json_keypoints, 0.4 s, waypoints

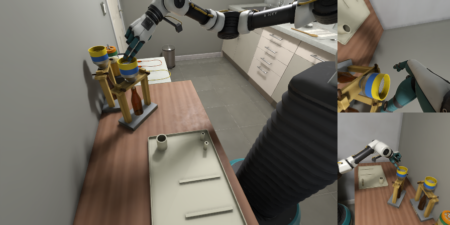R 535 -589 373, 48 -45 -75, 69 72 2, 96, tips 15 -12 123, 24 106 124, 7 107 125, -10 40 66, -21 39 60. Base. Camera 740 25 619, -37 -63 -69, -85 53 -3
{"arm": {"points": [477.2, -535.5, 463.3, 495.3, -631.1, 372.2, 575.5, -547.3, 374.0], "thumb": [15.0, -12.4, 122.6], "index": [24.0, 105.8, 124.3], "middle": [6.6, 106.5, 125.5], "ring": [-9.8, 39.7, 65.6], "little": [-21.5, 39.1, 59.6]}, "base": [0.0, 0.0, 0.000]}

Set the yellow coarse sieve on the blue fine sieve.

{"arm": {"points": [456.0, -516.2, 516.5, 474.2, -611.7, 425.4, 554.2, -527.8, 427.2], "thumb": [15.4, -13.0, 123.3], "index": [24.0, 106.0, 124.4], "middle": [6.5, 106.6, 125.3], "ring": [-9.9, 39.8, 65.4], "little": [-21.1, 39.2, 58.8]}, "base": [-0.2, -0.1, 0.000]}
